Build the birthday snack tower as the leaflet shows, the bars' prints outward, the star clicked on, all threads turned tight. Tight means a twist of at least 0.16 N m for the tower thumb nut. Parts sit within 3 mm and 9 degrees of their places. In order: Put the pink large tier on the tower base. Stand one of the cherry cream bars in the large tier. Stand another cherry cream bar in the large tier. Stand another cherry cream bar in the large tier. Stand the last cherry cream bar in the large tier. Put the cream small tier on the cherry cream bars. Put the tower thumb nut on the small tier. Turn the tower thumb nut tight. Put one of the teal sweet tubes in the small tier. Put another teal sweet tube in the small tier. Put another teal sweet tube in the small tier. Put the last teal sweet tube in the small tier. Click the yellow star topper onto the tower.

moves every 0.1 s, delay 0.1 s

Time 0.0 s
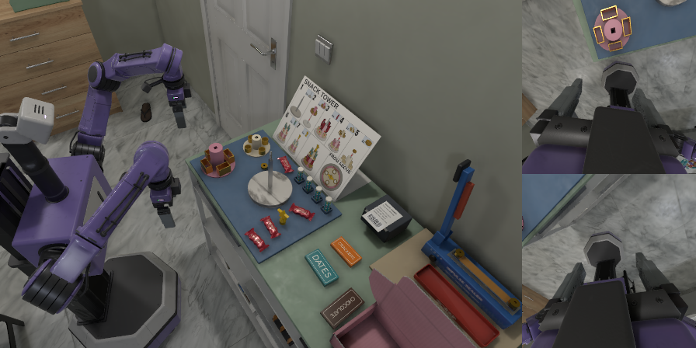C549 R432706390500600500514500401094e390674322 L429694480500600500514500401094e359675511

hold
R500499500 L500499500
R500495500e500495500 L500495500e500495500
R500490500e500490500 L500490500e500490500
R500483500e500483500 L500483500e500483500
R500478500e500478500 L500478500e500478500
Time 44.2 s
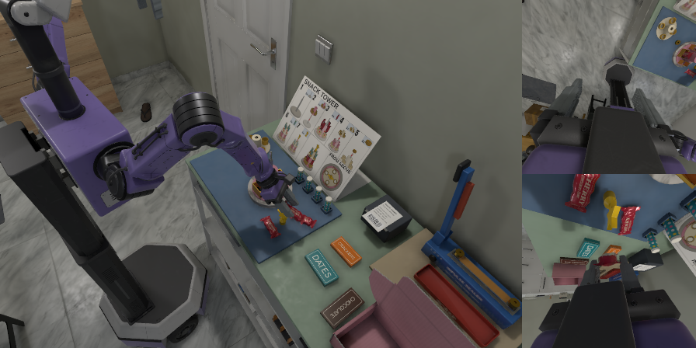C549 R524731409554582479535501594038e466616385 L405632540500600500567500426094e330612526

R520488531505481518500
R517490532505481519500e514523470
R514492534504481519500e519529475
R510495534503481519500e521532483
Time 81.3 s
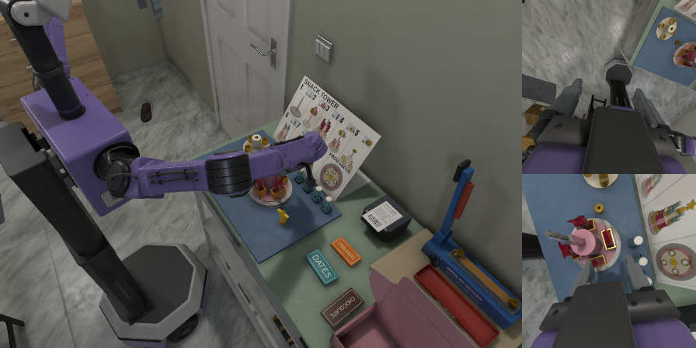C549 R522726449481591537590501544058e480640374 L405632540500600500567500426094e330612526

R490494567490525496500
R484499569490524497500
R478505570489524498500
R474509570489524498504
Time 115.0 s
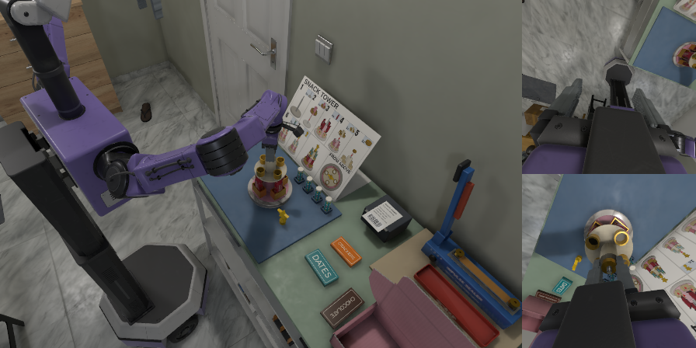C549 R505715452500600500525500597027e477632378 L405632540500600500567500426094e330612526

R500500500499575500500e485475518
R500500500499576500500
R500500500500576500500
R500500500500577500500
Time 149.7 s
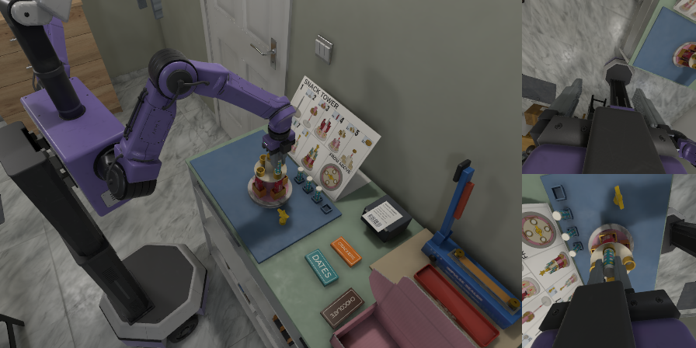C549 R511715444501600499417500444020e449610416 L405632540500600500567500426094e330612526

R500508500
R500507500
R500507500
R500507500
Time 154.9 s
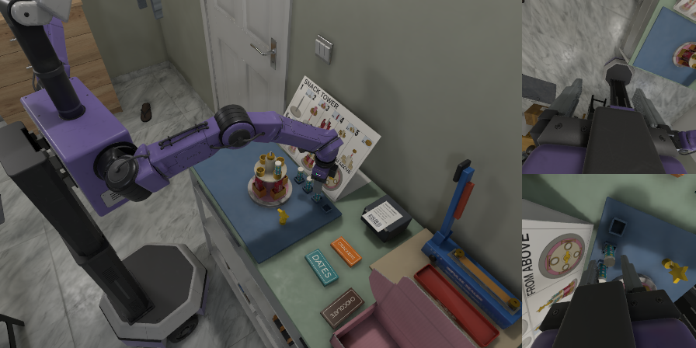C549 R549743441500600500454500411042e480648415 L405632540500600500567500426094e330612526

R500520500
R500517500
R500511500
hold
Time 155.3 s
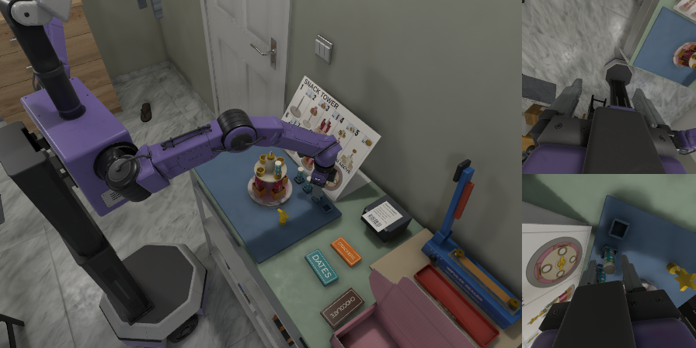C549 R549749441500600500454500411042e481652415 L405632540500600500567500426094e330612526

hold
hold
R500500500500500500460
R500500500500500500460
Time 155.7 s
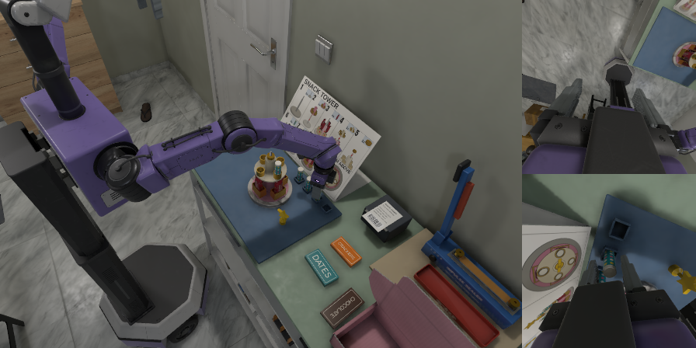C549 R549751441500600500454500411042e481653416 L405632540500600500567500426094e330612526

R500500500500500500460
hold
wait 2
R500492500
R499481500500499500500
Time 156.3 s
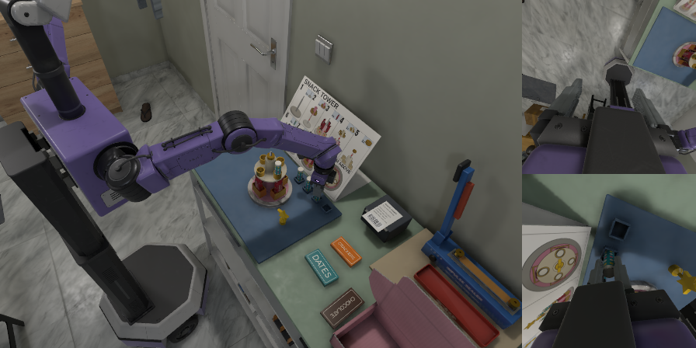C549 R549751441500600500454500411020e481653416 L405632540500600500567500426094e330612526

R495462502500497500500
R489446504500494500500
R483435508500490500500
R477430510500488500500
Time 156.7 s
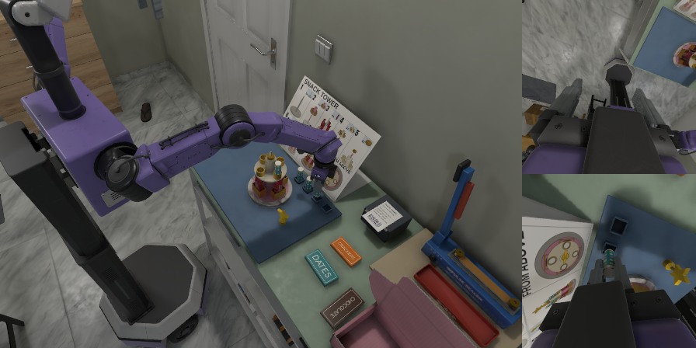C549 R548742442501600500456500410020e480646415 L405632540500600500567500426094e330612526

R469432514500486501500
R462436518499484501500
R452445522499481501500
R445455526499479501500
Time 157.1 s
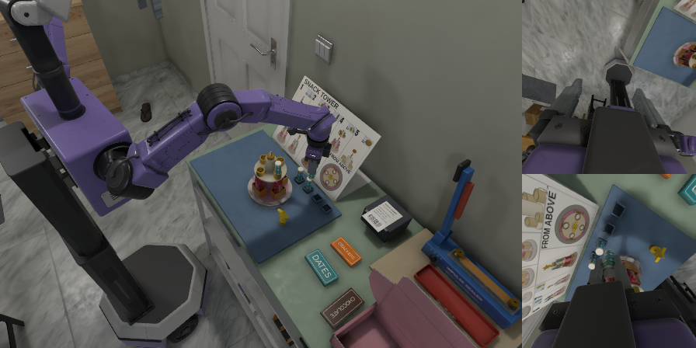C549 R540721446501600501469501405020e471629413 L405632540500600500567500426094e330612526

R441470528500477501500
R442483528500476501500
R453496522500479501500
R466503516499483501500e489490499
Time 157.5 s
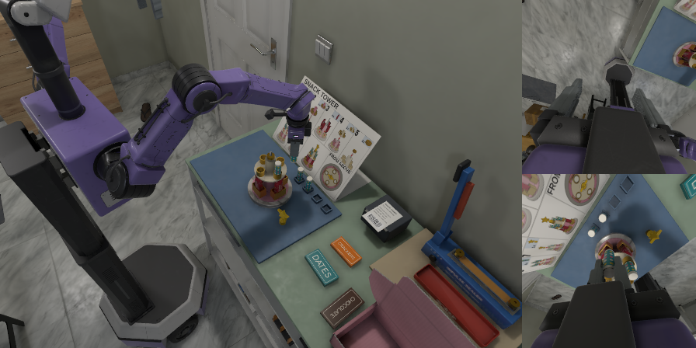C549 R523709454501600500492501400020e460616412 L405632540500600500567500426094e330612526

R480507509500489501500
R491507505
R496506502
R499505500
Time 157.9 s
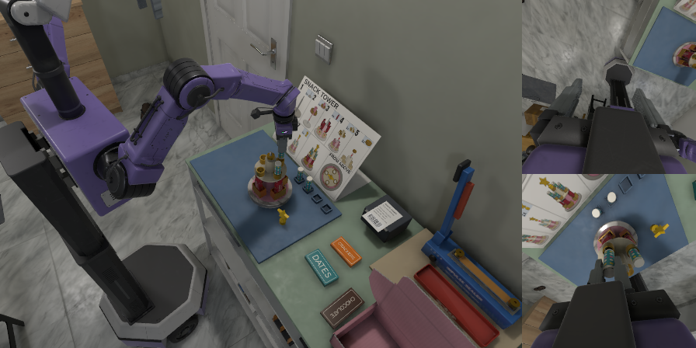C549 R514711458500600500507500400020e458614412 L405632540500600500567500426094e330612526

R499504500
hold
R500502500
hold
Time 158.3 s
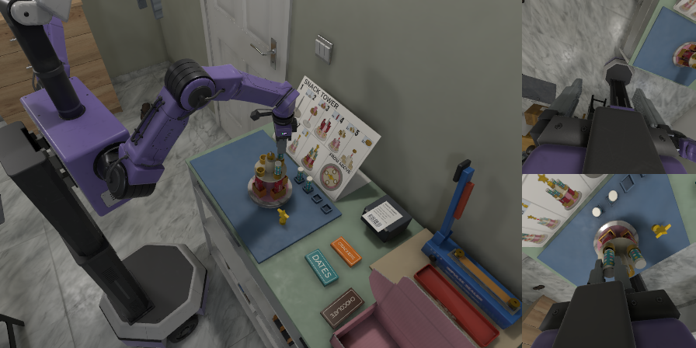C549 R514712458500600500508500400020e458614412 L405632540500600500567500426094e330612526

hold
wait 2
R499502500500500499500
R499504500
R499506500
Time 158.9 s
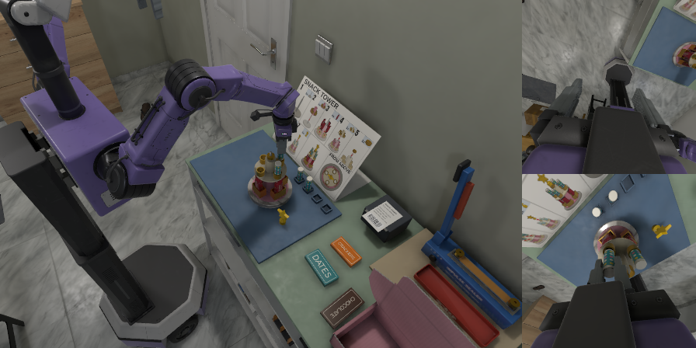C549 R514712458500600500508500400020e458614412 L405632540500600500567500426094e330612526

R500507500
R500508500
R500508500
R500508500
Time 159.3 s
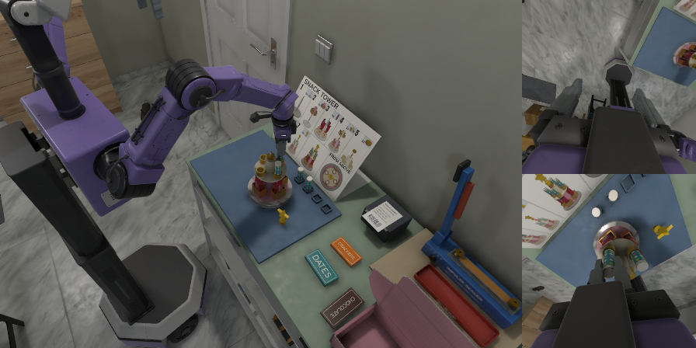C549 R514715458501600500508500400020e458615413 L405632540500600500567500426094e330612526

R500508500
R500508500
R500508500
R500507500
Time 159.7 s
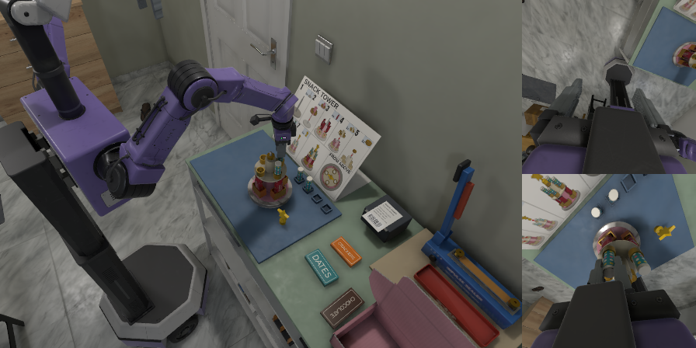C549 R514717458501600500508500400020e459616414 L405632540500600500567500426094e330612526

R500507500
R500506500
hold
hold
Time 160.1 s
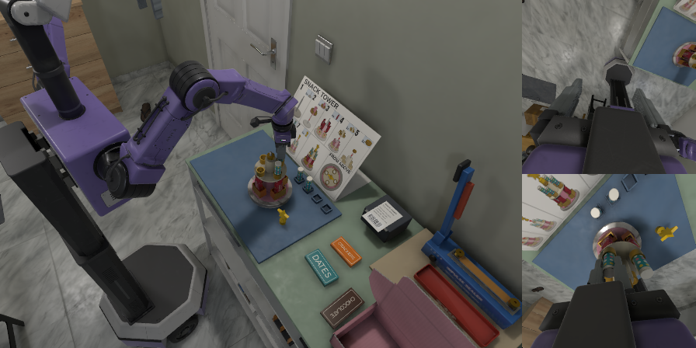C549 R514719458501600500508500400020e460617414 L405632540500600500567500426094e330612526

hold
hold
R500501500500500500521
hold
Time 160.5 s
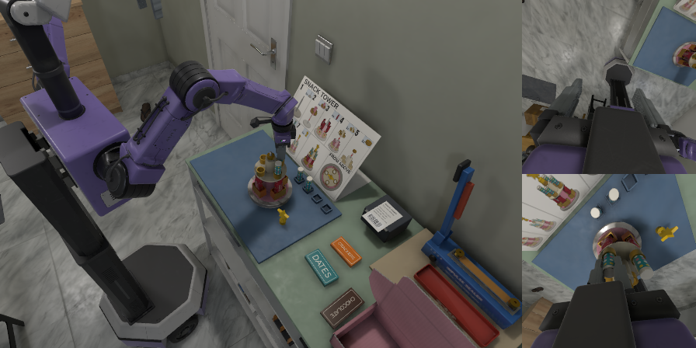C549 R514720458501600500508500400020e460617414 L405632540500600500567500426094e330612526

hold
hold
R500497500
R500490500
R503481499500499500500
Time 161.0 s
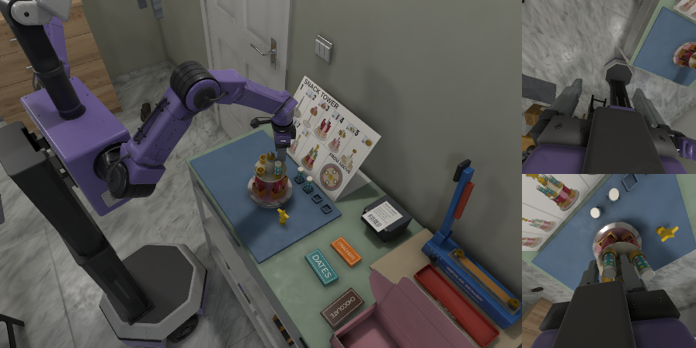C549 R514720458501600500508500400041e460617414 L405632540500600500567500426094e330612526

R510469497500497500500
R522467495500493500500
R538478492500488500500
R550499490500483500500
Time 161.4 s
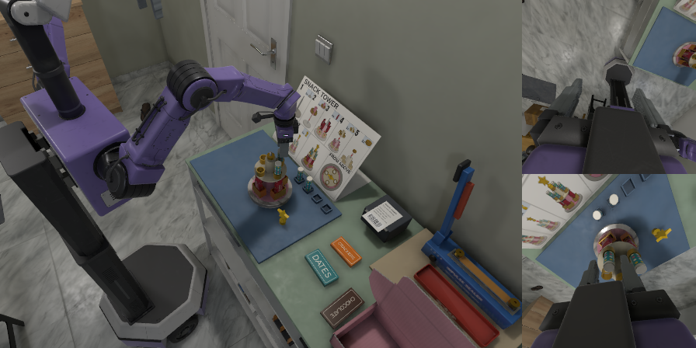C549 R517712458501600500511500401041e459615412 L405632540500600500567500426094e330612526

R553523489499480501500
R549541489499478500500
R541554491499479500500
R531559493500480499500
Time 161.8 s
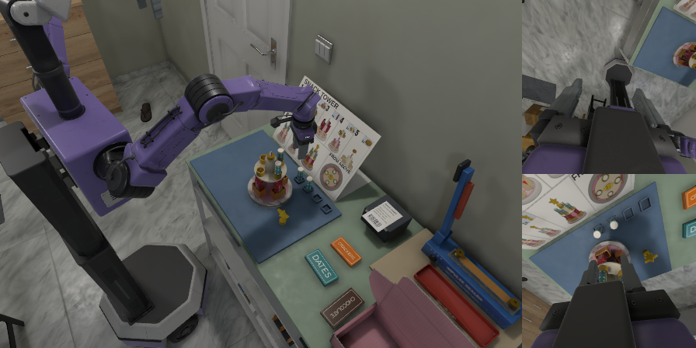C549 R532715455500600500530500405041e469625411 L405632540500600500567500426094e330612526

R523560495500482499500
R515555497501485499500
R510543498500489499500
R506530499500493500500
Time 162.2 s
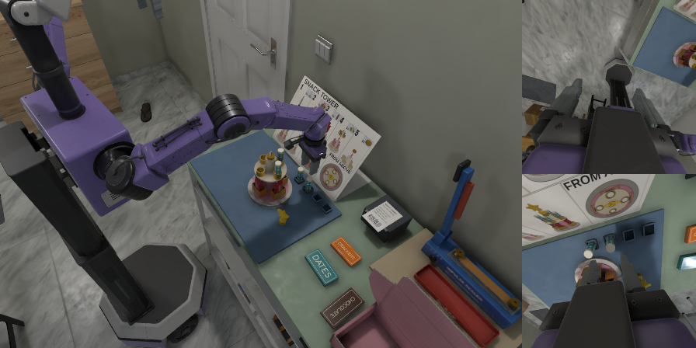C549 R540733453500600500548500412041e478639413 L405632540500600500567500426094e330612526

R503518500
R501510500
R500506500
R500504500
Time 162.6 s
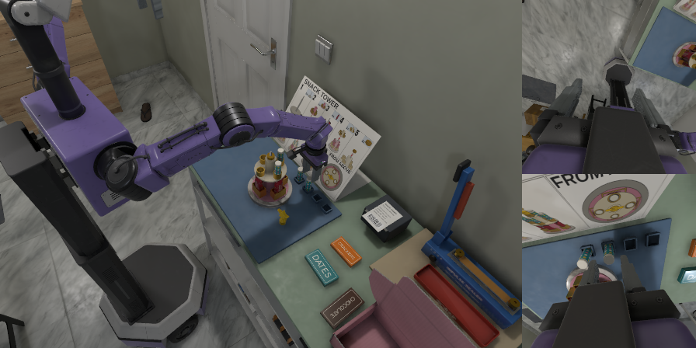C549 R542741452500600499554500416041e480645414 L405632540500600500567500426094e330612526

hold
R500503500
hold
hold
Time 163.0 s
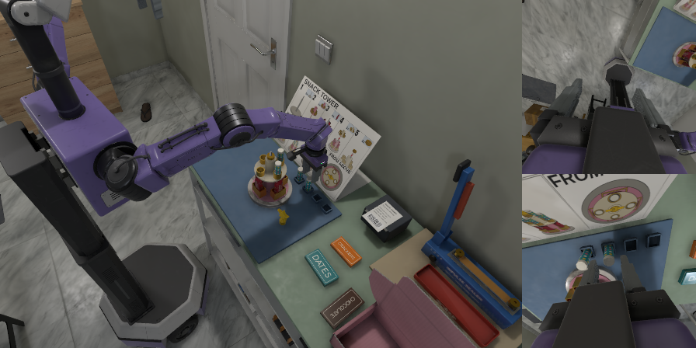C549 R542742452500600500554500416041e480646414 L405632540500600500567500426094e330612526

hold
R499505500
R499510500
R499517500
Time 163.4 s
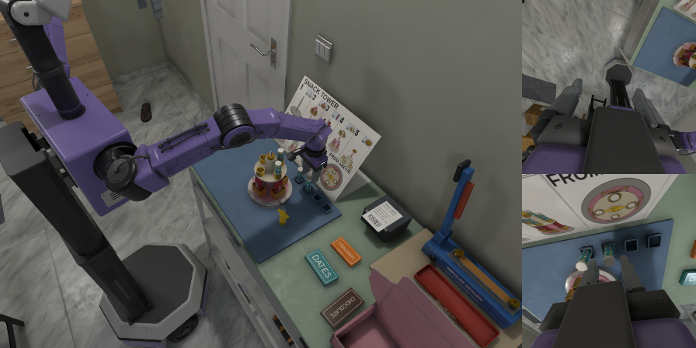C549 R542743452500600499554500416041e480646414 L405632540500600500567500426094e330612526

R500520500
R500520500
R500517500
hold
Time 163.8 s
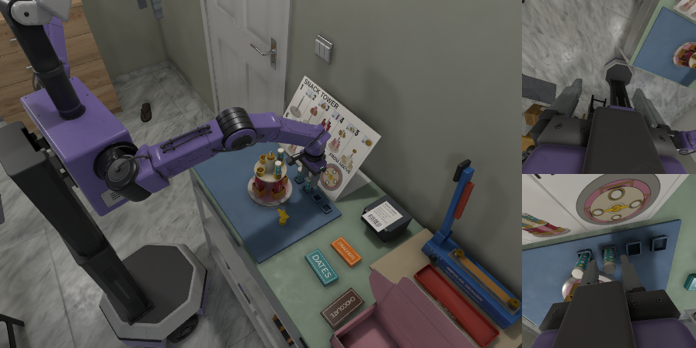C549 R542749452500600499554500416041e481650415 L405632540500600500567500426094e330612526

hold
R500501500501500499500
hold
R500500499500500500460
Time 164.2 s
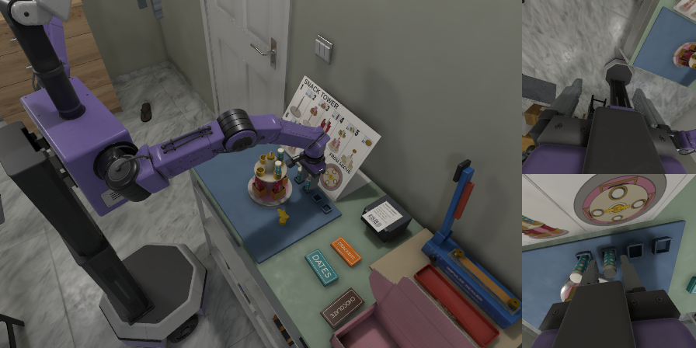C549 R542751453500600500554500416041e481651415 L405632540500600500567500426094e330612526

R500500500500500500460
R500501500500500500479
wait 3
R500492500
R499483497
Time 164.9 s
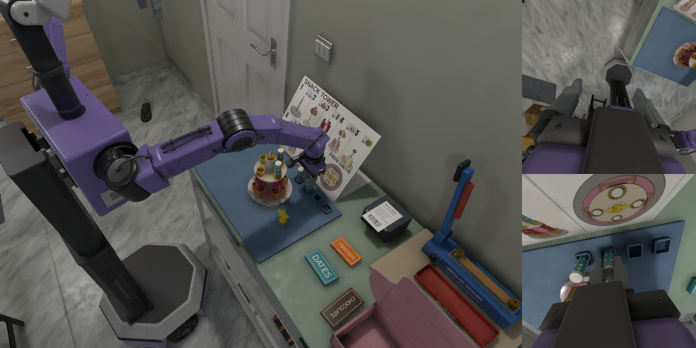C549 R542751452500600500554500416020e481651415 L405632540500600500567500426094e330612526

R497472484
R494465467
R490461451500499500500
R484460443e488451453
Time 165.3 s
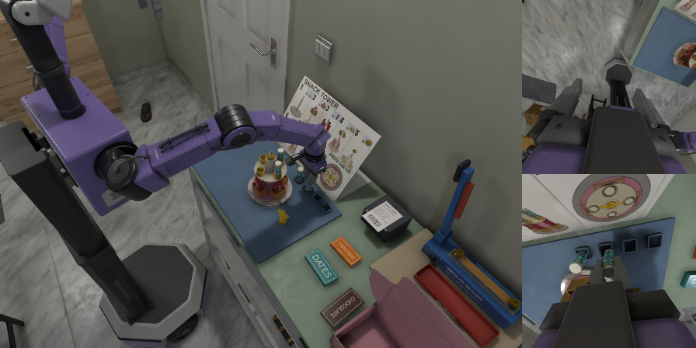C549 R541746450501600500554500416020e480644412 L405632540500600500567500426094e330612526

R476458442e481449450
R468457445
R459454454499499501500
R452454463
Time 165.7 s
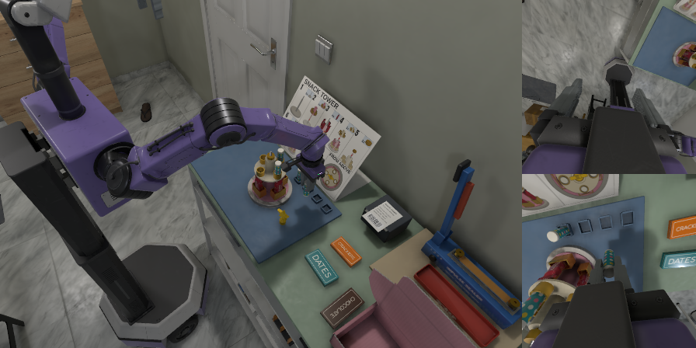C549 R536731432501600501554500416020e475628397 L405632539500600500567500426094e330612526

R445455479
R440458496499499501500
R439465515
R441472531
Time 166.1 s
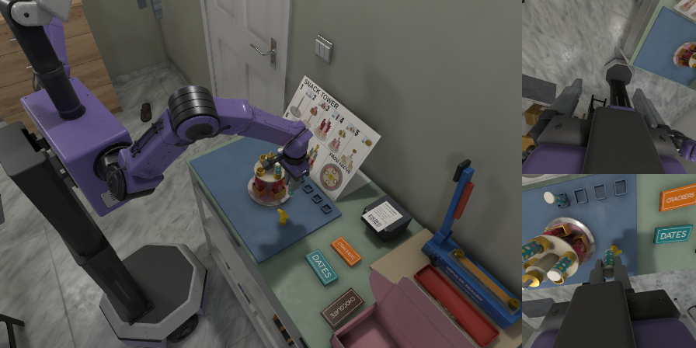C549 R520717423501600501555500417020e462613387 L405632539500600500567500426094e330612526

R447482546e472482518
R455491554499499501500
R465498551
R476502542500499501500
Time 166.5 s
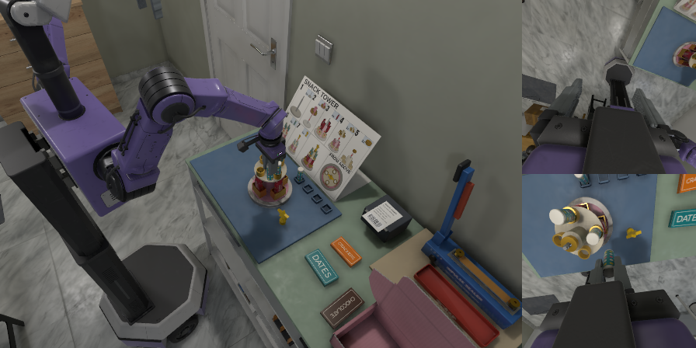C549 R503710435501600500556499417020e451605392 L405632540500600500567500426094e330612526

R486504527
R493504514
R497504505
R499504502
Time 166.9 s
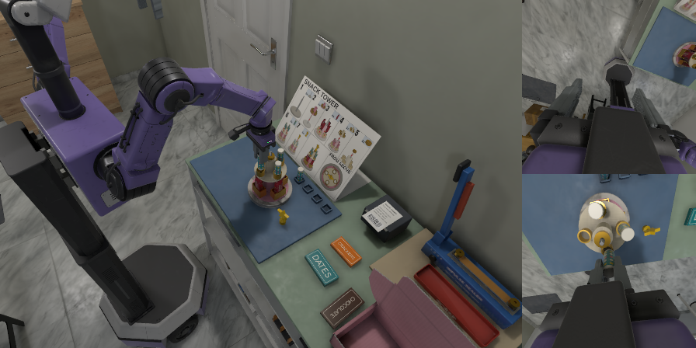C549 R497711446500600499556499417020e450605398 L405632540500600500567500426094e330612526

R499504501
hold
R500502500
hold
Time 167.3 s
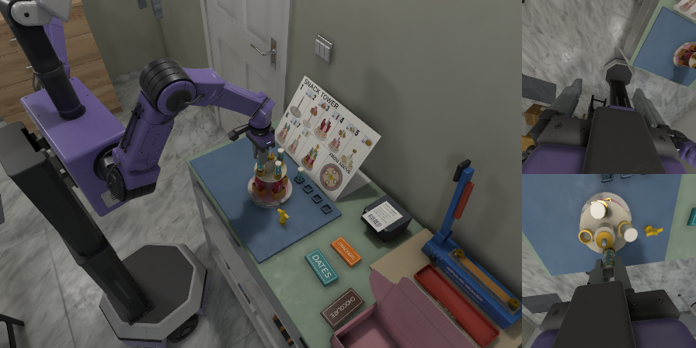C549 R496712446500600500556500417020e450605399 L405632540500600500567500426094e330612526

hold
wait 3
R499501500
R500503500501500500500
R500506499
